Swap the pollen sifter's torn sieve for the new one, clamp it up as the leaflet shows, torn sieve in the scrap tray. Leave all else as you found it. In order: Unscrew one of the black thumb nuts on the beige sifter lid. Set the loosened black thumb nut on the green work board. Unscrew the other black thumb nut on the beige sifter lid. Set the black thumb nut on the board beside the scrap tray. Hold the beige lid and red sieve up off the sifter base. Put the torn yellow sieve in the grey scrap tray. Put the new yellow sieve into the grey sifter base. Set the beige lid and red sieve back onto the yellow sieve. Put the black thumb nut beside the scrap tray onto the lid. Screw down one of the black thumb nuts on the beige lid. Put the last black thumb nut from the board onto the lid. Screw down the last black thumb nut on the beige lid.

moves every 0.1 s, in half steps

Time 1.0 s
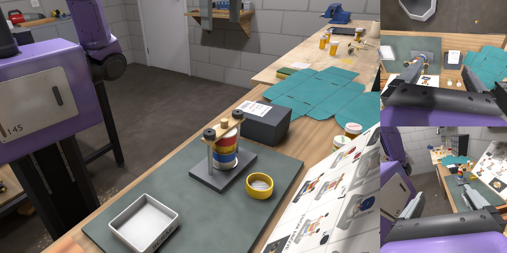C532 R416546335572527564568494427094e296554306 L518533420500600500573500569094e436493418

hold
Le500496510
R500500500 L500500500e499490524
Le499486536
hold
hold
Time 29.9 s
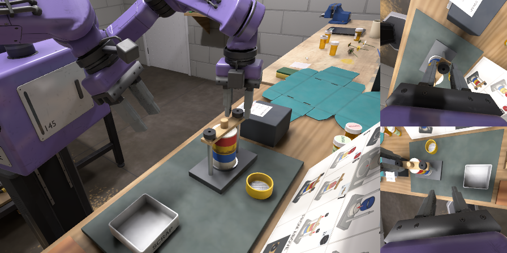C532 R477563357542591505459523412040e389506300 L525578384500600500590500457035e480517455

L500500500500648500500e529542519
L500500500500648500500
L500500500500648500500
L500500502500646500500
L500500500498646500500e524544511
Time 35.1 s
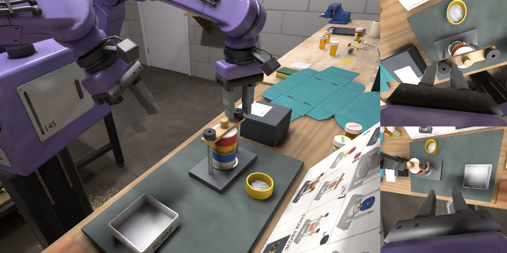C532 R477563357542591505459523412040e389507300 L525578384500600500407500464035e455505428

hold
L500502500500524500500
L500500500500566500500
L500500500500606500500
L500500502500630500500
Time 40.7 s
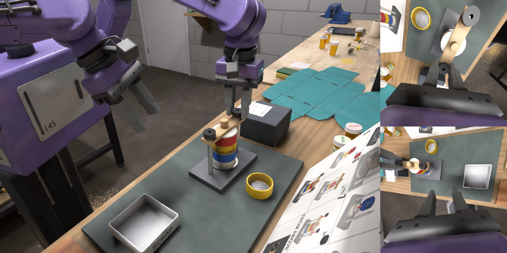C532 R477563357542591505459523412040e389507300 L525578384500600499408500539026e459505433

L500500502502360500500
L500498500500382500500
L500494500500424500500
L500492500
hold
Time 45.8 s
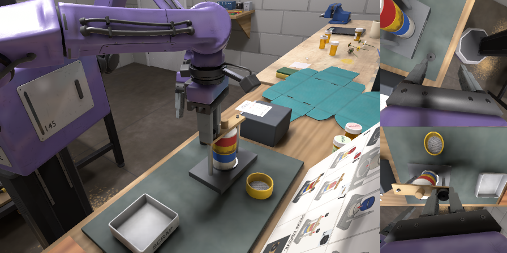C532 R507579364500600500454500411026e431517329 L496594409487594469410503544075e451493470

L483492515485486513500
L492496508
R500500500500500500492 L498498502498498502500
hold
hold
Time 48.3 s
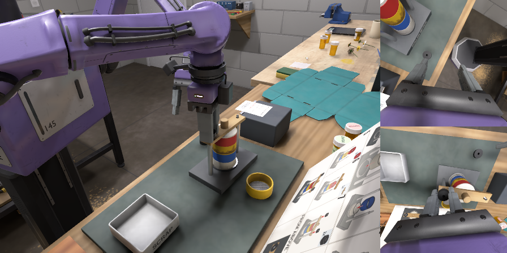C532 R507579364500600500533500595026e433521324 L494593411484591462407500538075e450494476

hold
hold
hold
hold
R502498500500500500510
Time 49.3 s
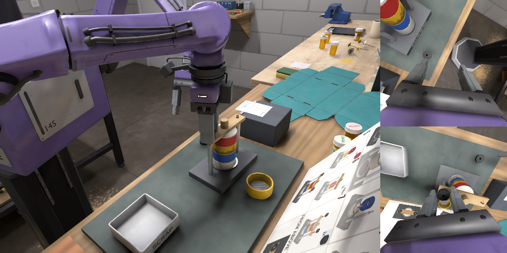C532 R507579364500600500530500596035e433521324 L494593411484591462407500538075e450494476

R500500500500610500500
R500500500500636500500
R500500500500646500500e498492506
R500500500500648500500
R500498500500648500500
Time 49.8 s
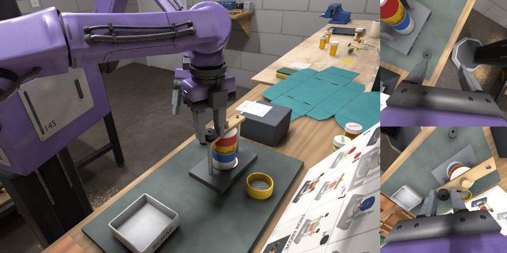C532 R507579364500600500594500533035e432520325 L494593411484591462407500538075e450494476

R500498500500648500500 L498500500
R500498500500648498500
R500500500500648498500e496490506
R498500500500648498500
R498500500500648500500
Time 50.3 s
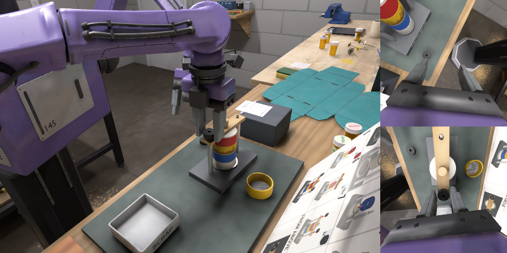C532 R507579364500600500577500436035e432519326 L494593411484591462407500538075e450494476

R500500500500648500500
R500500500500648500500
R500500500500648500500
R500500500500648500500e494488512
R500500500500648500500
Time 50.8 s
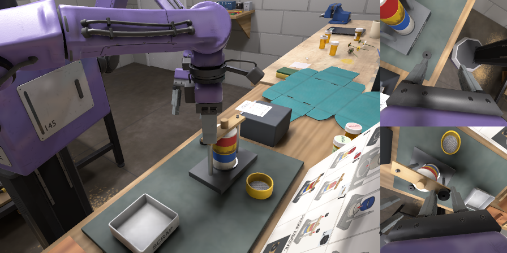C532 R507579364500600500485500401035e431517328 L494593411484591462407500538075e450494476

R500498500500648500500
R500498500500648500500
R500498500500648500500
R500500498500648500500
R500500500500648500500
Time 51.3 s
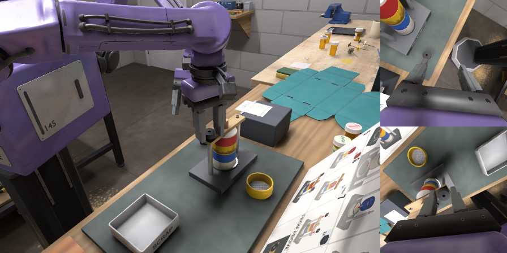C532 R507579364500600500408500461035e431515330 L494593411484591462407500538075e450494476

R500500500500648500500e493486518
R498500500500648500500
R498500500500648500500
R500498500500648500500
R500500500500648500500
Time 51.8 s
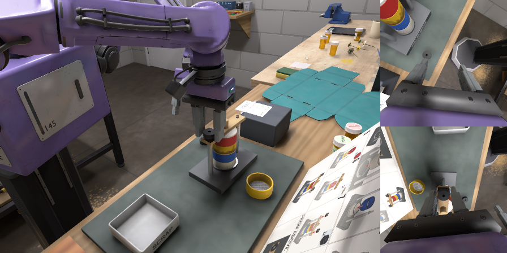C532 R507579364500600500419500559035e429513333 L494593411484591462407500538075e450494476

R500500500500648500500
R500500500500624500500
R500500500500580500500
hold
hold
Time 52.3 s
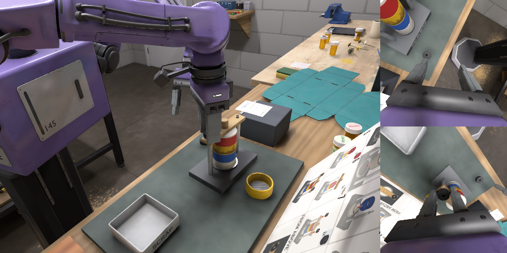C532 R507579364500600500472500596035e429511336 L494593411484591462407500538075e450494476

R500500500500502500484
hold
hold
hold
R500500500500476500492
R500498500500432500500e500502494
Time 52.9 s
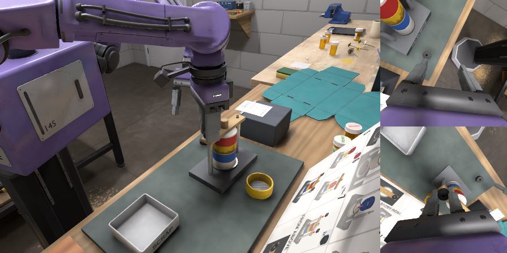C532 R507579364500600500471500596026e429511336 L494593411484591462407500538075e450494476

R500498500500388500500
R500498500500362500500
R500498500500354500500
R500498500500352500500
R500498500500352500500
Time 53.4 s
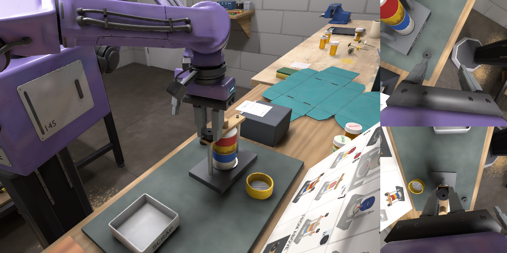C532 R507579364500600500408500539026e430513332 L494593411484591462407500538075e450494476

R500498500500352500500
R500498500500350500500e504510488
R500498498500350500500
R500498500500350500500
R500498500500352500500
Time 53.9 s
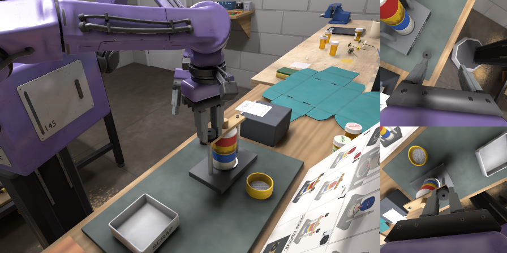C532 R507579364500600500419500441026e431515330 L494593411484591462407500538075e450494476

R500498500500352500500
R500498500500352500500
R500498500500350500500
R502498500500350500500e502506496
R502498500500350500500
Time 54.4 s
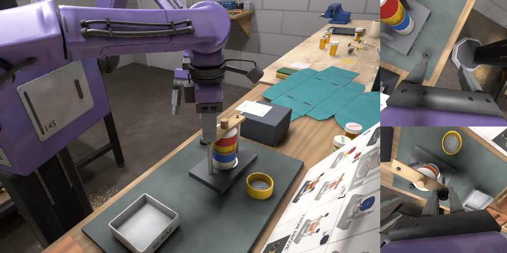C532 R507579364500600500509500400026e431518327 L494593411484591462407500538075e450494476

R502498500500352500500
R502498500500352500500
R500498500500352500500
R500498500500350500500
R500498500500350500500
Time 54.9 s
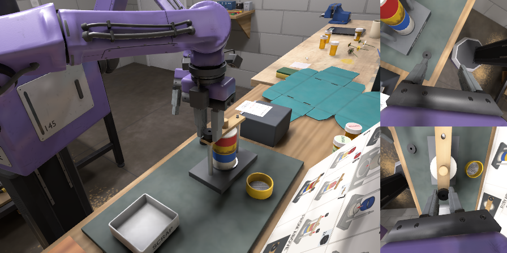C532 R507579364500600500590500457026e432519326 L494593411484591462407500538075e450494476

R500498500500350500500
R500498502500350500500
R500498502500352500500
R500498502500352500500e500500500
R500498502500352500500
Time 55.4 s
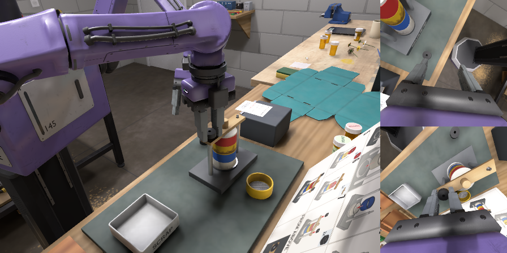C532 R507579364500600500583500555026e433521325 L494593411484591462407500538075e450494476

R500498500500350500500
R500498500500374500500
R500498500500418500500
hold
hold
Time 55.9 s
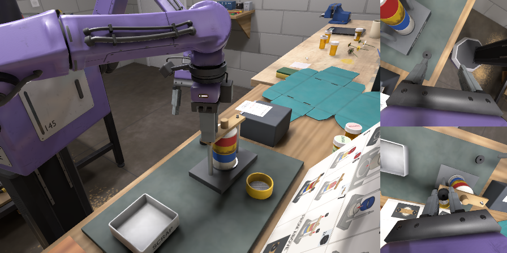C532 R507579364500600500522500598026e433521324 L494593411484591462407500538075e450494476

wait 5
R500496500
hold
hold
R500496500500500500510
R500496500500500500509
hold
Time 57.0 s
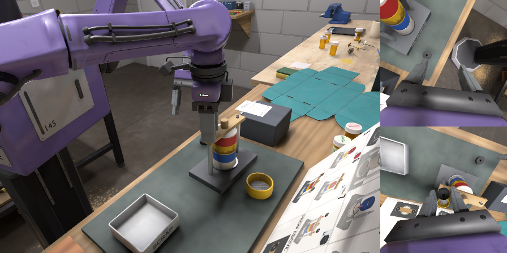C532 R507578364500600500521500598036e433521324 L494593411484591462407500538075e450494476

hold
R498502500500508500500
R498502500500546500500
R498500500500590500500
R500498500500626500500
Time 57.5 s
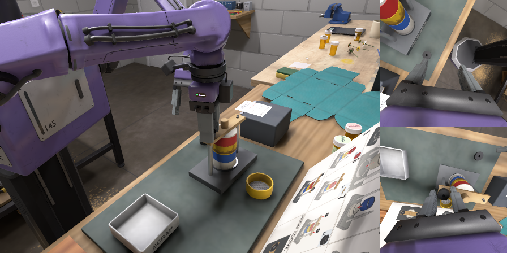C532 R507578364500600500539500592035e433521324 L494593411484591462407500538075e450494476

R500498500500642500500
R500500500500648500500e498492508
R500500500500648500500
R500500500500648500500
R500500502500648500500
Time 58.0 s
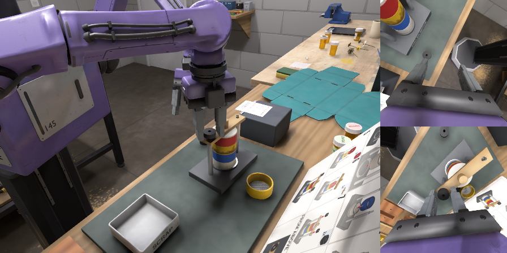C532 R507578364500600500596500526035e432520326 L494593411484591462407500538075e450494476

R500500500500648500500
R500500500500648498500
R500500500500648498500e494490506
R498500500500648498500
R498500500500648500500
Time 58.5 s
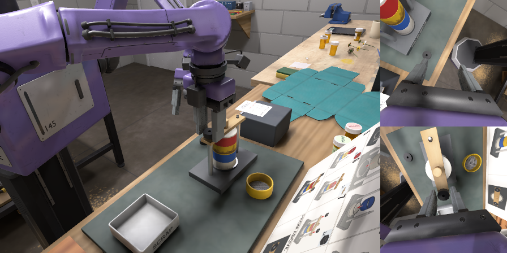C532 R507578364500600500565500424035e432518327 L494593411484591462407500538075e450494476

R500498500500648500500
R500498500500648500500
R500500500500648500500
R500500500500648500500e496488512
R500500500500648500500
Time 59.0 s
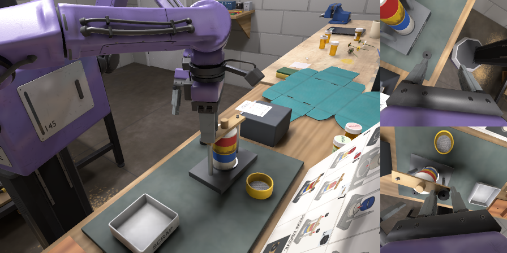C532 R507578364500600500468500405035e431517328 L494593411484591462407500538075e450494476

R500498500500648500500
R500500500500648500500
R500500500500648500500
R500500500500648500500
R498500500500648500500e493486518
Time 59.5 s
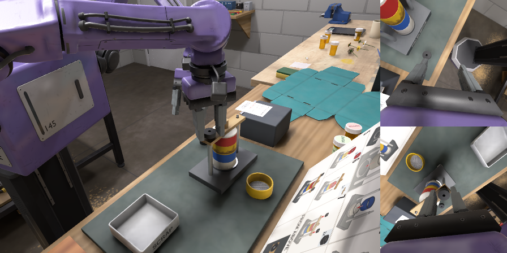C532 R507578364500600500402500478035e430515330 L494593411484591462407500538075e450494476

R498500500500648500500
R500500500500648500500
R500498500500648500500
R500500500500648500500
R500500500500640500500
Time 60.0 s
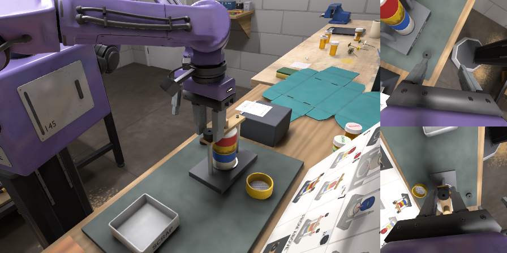C532 R507578364500600500431500572035e429512334 L494593411484591462407500538075e450494476

R500500500500604500500
hold
hold
R500498500500504500484
R500498500500500500500
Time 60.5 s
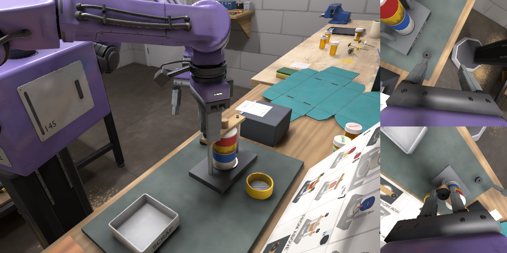C532 R507578364500600500470500595026e429511336 L494593411484591462407500538075e450494476

hold
hold
R498498500500492500492
R498498500500454500500
R498498500500410500500
R498498500500374500500e505506486
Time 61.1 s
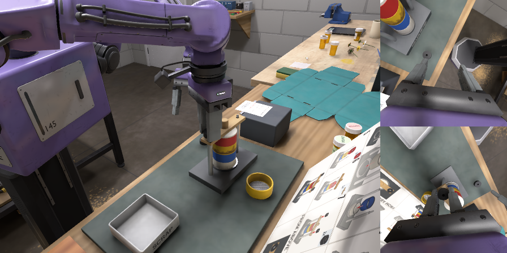C532 R507578364500600500452500588026e429512335 L494593411484591462407500538075e450494476

R498498500500358500500
R500498500500354500500
R500498500500352500500
R500498500500352500500
R500498498500352500500
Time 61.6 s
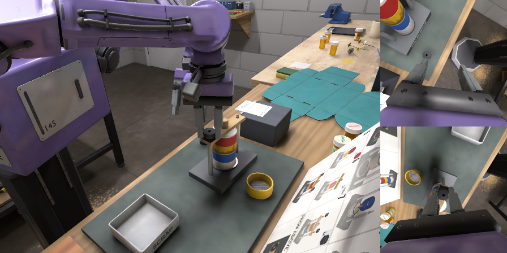C532 R507578364500600500400500507026e430514331 L494593411484591462407500538075e450494476

R500498498500352500500
R500498498500352500500
R500498498500352500500e502508492
R500498500500354500500
R502498500500352500500
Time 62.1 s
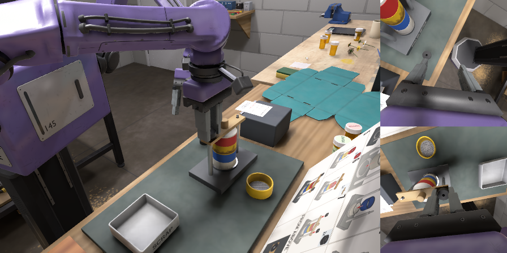C532 R507578364500600500442500418026e431516329 L494593411484591462407500538075e450494476

R502498500500352500500
R502498500500352500500
R502498500500352500500
R502498500500352500500
R502498500500352500500
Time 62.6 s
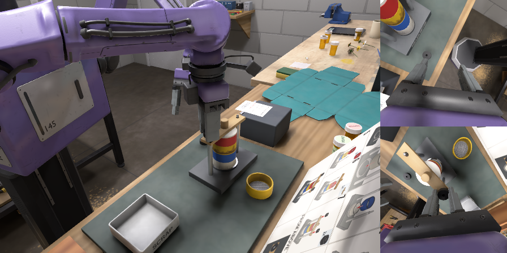C532 R507578364500600500540500408026e431518327 L494593411484591462407500538075e450494476

R502498500500352500500e502502498
R502498500500352500500
R502498502500352500500
R500498502500352500500
R500498502500352500500
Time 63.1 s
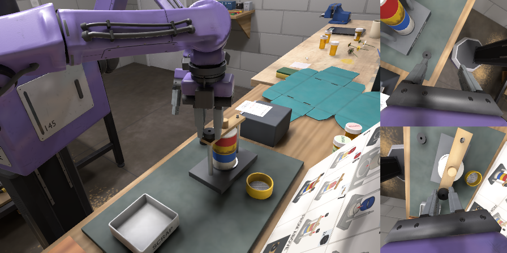C532 R507578364500600500599500486026e432519326 L494593411484591462407500538075e450494476

R500498502500352500500
R500498502500352500500
R500498502500352500500
R500498502500352500500
R500498502500360500500
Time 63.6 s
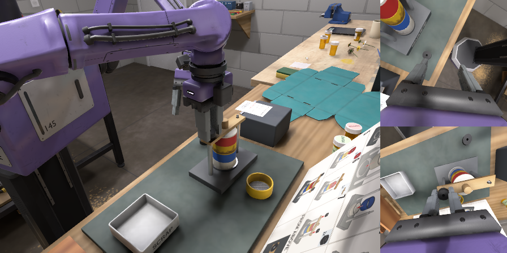C532 R507578364500600500563500578026e433521324 L494593411484591462407500538075e450494476

R500498502500398500500
R498498500500442500500
hold
hold
hold
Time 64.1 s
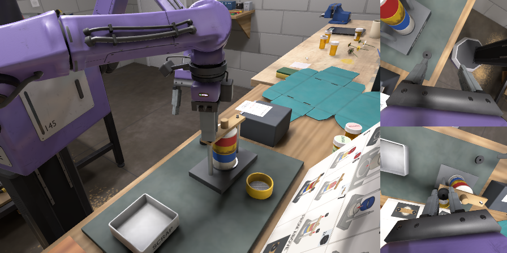C532 R507578364500600500523500597026e433521324 L494593411484591462407500538075e450494476

hold
R498498500500500500510
R498498500500500500509
hold
R500500500
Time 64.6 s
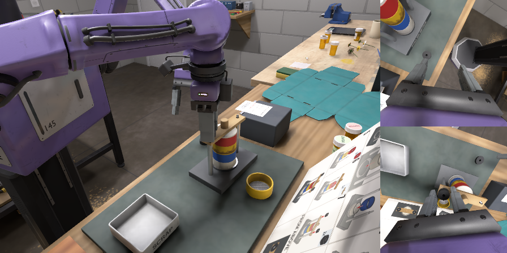C532 R507578364500600500523500597035e433521324 L494593411484591462407500538075e450494476

R502500500500524500500
R502500500500568500500e498494508
R500500500500610500500
R498500500500636500500
R498500500500646500500
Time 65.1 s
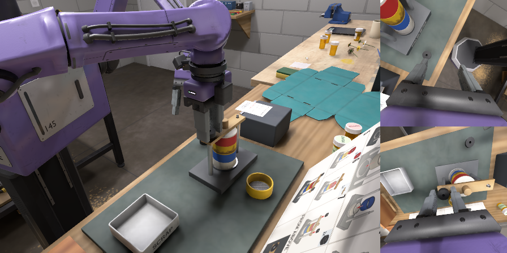C532 R507578364500600500572500570035e432521325 L494593411484591462407500538075e450494476

R500500500500648500500
R500500500500648500500
R500500502500648500500
R500500502500648500500
R500500500500648500500e496488508
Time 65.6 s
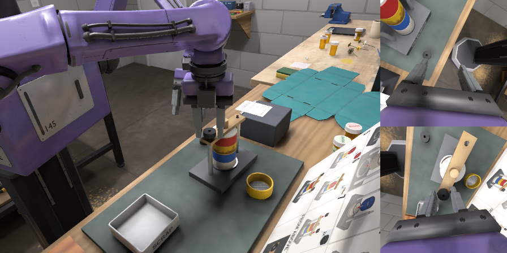C532 R507578364500600500597500474035e432520326 L494593411484591462407500538075e450494476

R500500500500648500500
R500498500500648500500
R500500500500648500500
R500498500500648500500
R500500498500648500500
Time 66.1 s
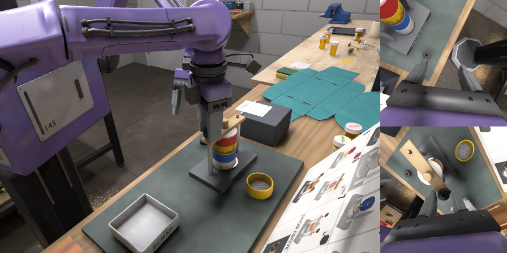C532 R507578364500600500528500404035e432518327 L494593411484591462407500538075e450494476

R498500500500648500500
R498500500500648500500
R498500500498648500500e493488514
R500500500498648500500
R500498500500648500500
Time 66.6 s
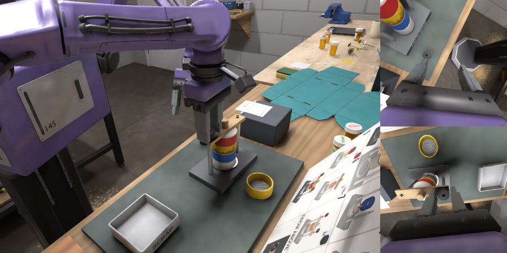C532 R507578364500600500432500427035e431516329 L494593411484591462407500538075e450494476

R500498500500648500500
R500498500500648500500
R500500500500648500500e495486518
R500500500500648500500
R500500500500648500500
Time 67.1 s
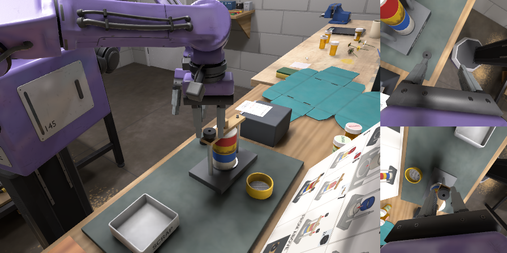C532 R507578364500600500402500520035e430514331 L494593411484591462407500538075e450494476

R500500500500648500500
R500500500500648500500
R500500500500648500500
R500500500500624500500
R500498500500580500500
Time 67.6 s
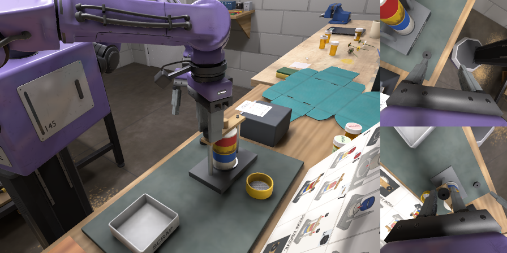C532 R507578364500600500462500592035e429512335 L494593411484591462407500538075e450494476

R498500500
hold
R498500500500502500484
R500500500
hold
hold
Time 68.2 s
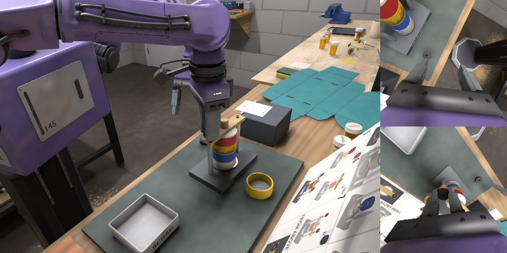C532 R507578364500600500471500596026e429511335 L494593411484591462407500538075e450494476

R500500500500476500492
R500500500500432500500
R500500500500390500500e502506490
R500498500500364500500
R500498500500354500500
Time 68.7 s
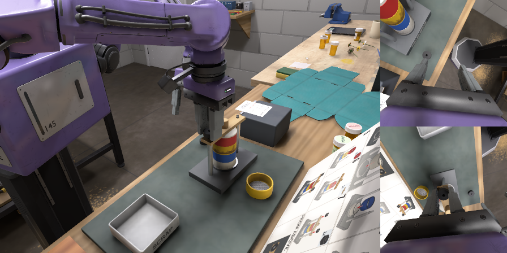C532 R507578364500600500424500565026e429512334 L494593411484591462407500538075e450494476

R500498500500352500500
R500498500500352500500
R500498500500352500500
R500498500500352500500
R500498500500352500500
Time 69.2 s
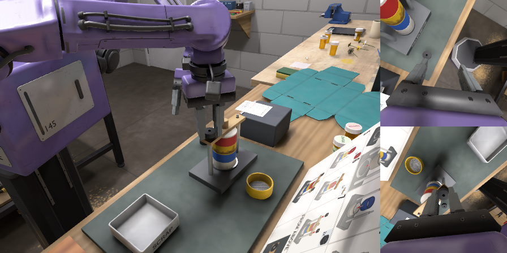C532 R507578364500600500403500478026e430515330 L494593411484591462407500538075e450494476

R500498500500352500500
R500498500500352500500e502506492
R500498500500352500500
R500498500500352500500
R500498500500352500500 L500500500
